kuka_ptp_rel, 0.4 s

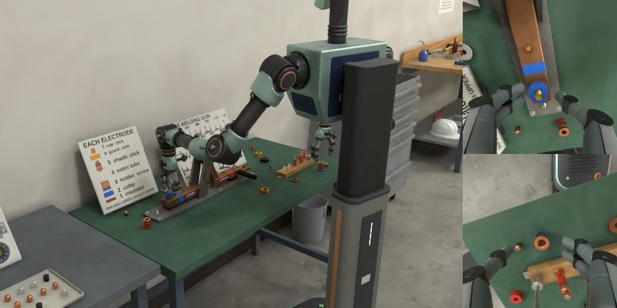R joints 3 21 93 22 -96 -88, 432 -358 84, -1 1 -100, 1 100 1, 77, tips 0 -51 146, 12 43 147, -12 43 147. L joints 17 27 74 25 -92 -8, 495 434 97, -1 1 -100, -100 1 1, 48, tips 0 33 145, 12 -32 146, -12 -32 146. Torso joints 825. Base. Camera -1126 1251 940, 77 -53 -36, -57 -82 -1

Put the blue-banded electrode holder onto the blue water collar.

R: PTP_REL {A1 0.70, A2 -0.04, A3 -1.95, A4 -0.07, A5 1.09, A6 -0.71}
R: GRIP(53.7)
R: SET_thumb({thumb_x 0.0, thumb_y 10.5, thumb_z 0.0})
R: SET_index({index_x 0.0, index_y -5.8, index_z 0.0})
R: SET_middle({middle_x 0.0, middle_y -5.8, middle_z 0.0})
L: PTP_REL {A1 -9.58, A2 0.55, A3 19.56, A4 2.07, A5 -8.00, A6 8.84}
L: GRIP(48.0)
